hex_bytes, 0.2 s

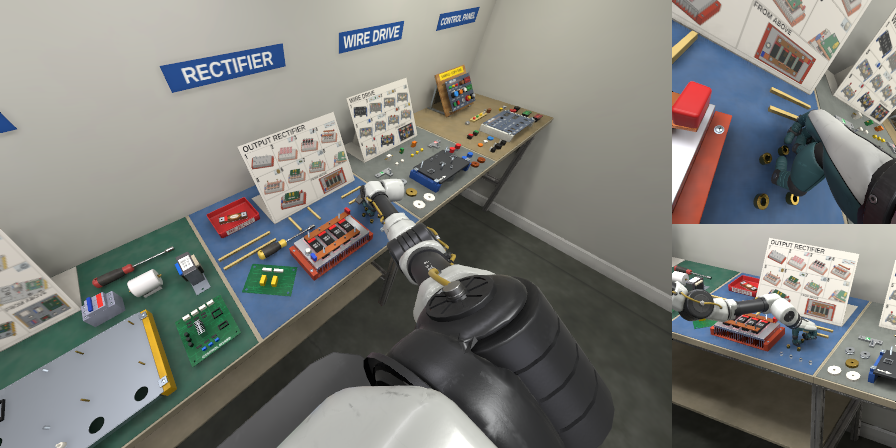R 125 701 704, -1 100 4, -34 -4 94, 11, tips 17 29 107, 18 65 108, 6 44 74, -10 40 66, -21 39 60. Base. Head -40 48. Camera 698, 0 74 67, 100 0 0

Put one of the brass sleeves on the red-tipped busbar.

800800800800800800F6C8008417FF8077C27FE800800800800800800800800800800800800800800
